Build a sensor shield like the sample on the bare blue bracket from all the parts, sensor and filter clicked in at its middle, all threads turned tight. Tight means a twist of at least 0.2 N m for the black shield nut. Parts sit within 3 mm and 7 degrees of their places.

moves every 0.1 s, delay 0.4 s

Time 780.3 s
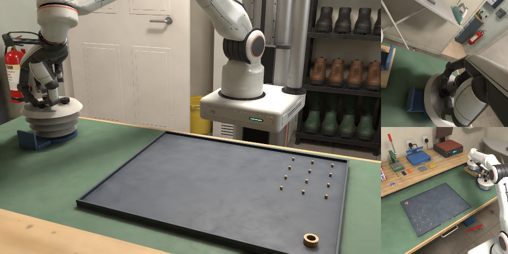C521 R399588507502600501436500577003t513548655i535582657m509563599r486558588l470558579e496503553

Rt505500500i497500500
Rt503498500i499503500
Rt502496500i499505500
Rt499496499i501504499
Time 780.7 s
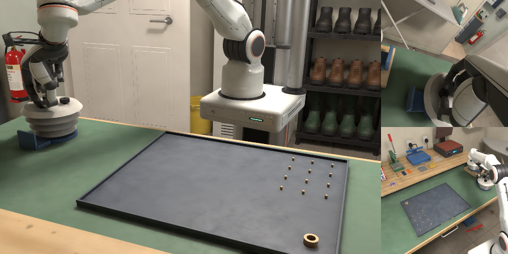C521 R399589507502600501436500577008t522545655i527585657m509563599r486558588l470558579e496502553

Rt492498500i506501500
Rt486502500i512497500
Rt484506500i514494500
Rt490507500i510494500
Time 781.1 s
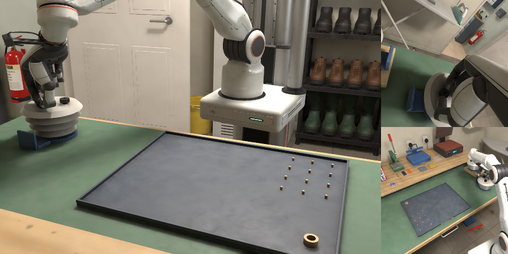C521 R399589506502600501436500577013t526542655i525589657m509563599r486558588l470558579e496503553

Rt497507499i503494499
Rt503508499i497493498
Rt505508499i495492498
Rt506504499i496495498
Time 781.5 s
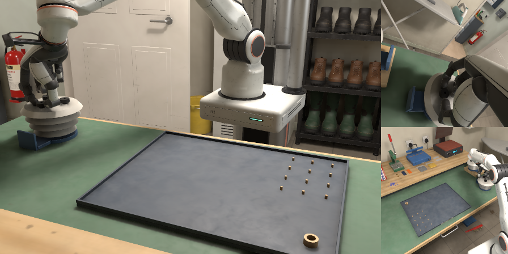C521 R399589506502600501436500577009t510544654i539586657m509563599r486558588l470558579e496503553

Ri496496498
Rt507502499i496497498
Rt508502499i495498498
Rt510502499i494498498
